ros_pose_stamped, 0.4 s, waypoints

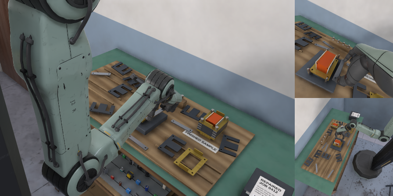R 537 63 86, 1 23 -97, 100 -7 0, 45, tips 20 13 149, 19 100 150, 8 54 75, -14 51 67. Base. Camera -172 -339 744, 68 44 -59, 59 -80 9
pose: {position: {x: 0.5368, y: 0.0628, z: 0.0855}, orientation: {x: -0.728, y: -0.676, z: -0.085, w: 0.081}}
gripper: {position: 0.0452}
thumb: {thumb_x: 0.0199, thumb_y: 0.0131, thumb_z: 0.1489}
index: {index_x: 0.0194, index_y: 0.1004, index_z: 0.1504}
middle: {middle_x: 0.0078, middle_y: 0.0543, middle_z: 0.0755}
ring: {ring_x: -0.0135, ring_y: 0.0514, ring_z: 0.0673}
base: {forward: 0.0000, left: 0.0000, turn_left: 0.000}

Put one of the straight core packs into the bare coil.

pose: {position: {x: 0.5370, y: 0.0663, z: 0.0817}, orientation: {x: -0.722, y: -0.682, z: -0.085, w: 0.081}}
gripper: {position: 0.0302}
thumb: {thumb_x: 0.0215, thumb_y: 0.0429, thumb_z: 0.1443}
index: {index_x: 0.0218, index_y: 0.0741, index_z: 0.1470}
middle: {middle_x: 0.0078, middle_y: 0.0535, middle_z: 0.0761}
ring: {ring_x: -0.0135, ring_y: 0.0510, ring_z: 0.0675}
